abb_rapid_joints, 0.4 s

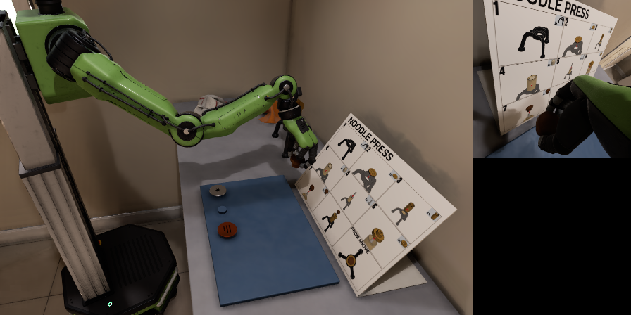R joints 45 33 68 -101 53, 582 -493 155, -6 15 -99, 27 -95 -16, 36, tips 16 20 124, 24 72 126, 6 71 125, -10 43 56. Torso joints 745. Base. Camera 51 -1072 701, 39 71 -58, 88 -48 0
MoveAbsJ [45.0,32.7,67.8,-100.7,53.1], vmax, fine, tool0;
g_MoveTo 36.4;
Set_thumb [16.0,20.1,124.3];
Set_index [23.9,71.8,125.7];
Set_middle [6.2,71.2,125.4];
Set_ring [-10.3,43.4,56.1];
Set_torso [745.3];
Set_base [0.0,0.0,0.0];

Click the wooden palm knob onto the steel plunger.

MoveAbsJ [53.7,25.7,62.5,-97.1,38.8], vmax, fine, tool0;
g_MoveTo 21.7;
Set_thumb [17.2,33.8,121.4];
Set_index [22.7,64.4,124.5];
Set_middle [6.1,63.9,123.4];
Set_ring [-10.3,43.5,56.1];
